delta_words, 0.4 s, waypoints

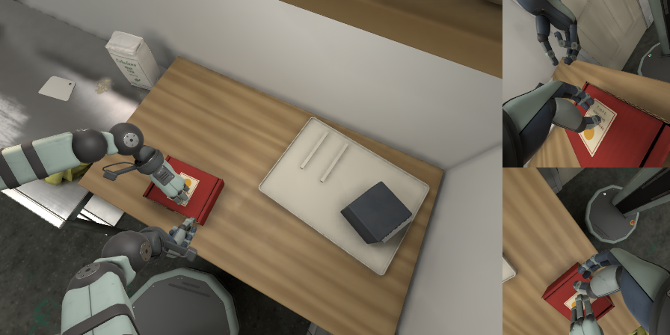R -154 607 83, 36 59 72, -25 81 -54, 14, tips 12 26 104, 20 53 105, 5 53 105, -8 34 55. L -212 667 173, 2 100 -1, -74 2 67, 21, tips 12 -22 105, 20 -55 105, 6 -55 105, -8 -34 55. Base. Camera 1522, -2 94 35, 100 2 0

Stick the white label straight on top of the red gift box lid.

R right 50 up 28 near 28 ccw 5 open 1t501501500i500500500m500501500r500500500 L down 14 tipaway 0 close 1t501499500i500499500m500500500r500500500 B500500500
